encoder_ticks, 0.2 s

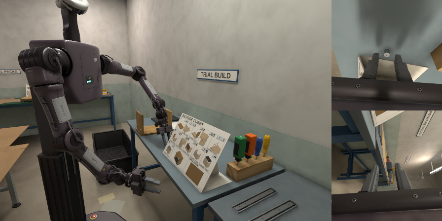R joints 9 3 -75 34 82 -5 -35, 476 -158 40, 97 -26 0, 1 1 100, 30. L joints 74 57 -123 86 -22 2 69, 479 295 43, 24 -29 -93, 76 65 0, 30. Torso joints 878. Base. Camera 578 -801 556, -10 96 -24, 99 10 0
2151,2078,1192,2440,2984,1986,1653,30,2889,2698,646,3027,1797,2071,2832,30,878,0,0,2048

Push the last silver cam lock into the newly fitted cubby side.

2151,2077,1192,2439,2984,1986,1654,30,2888,2698,646,3028,1798,2070,2832,30,878,0,0,2048
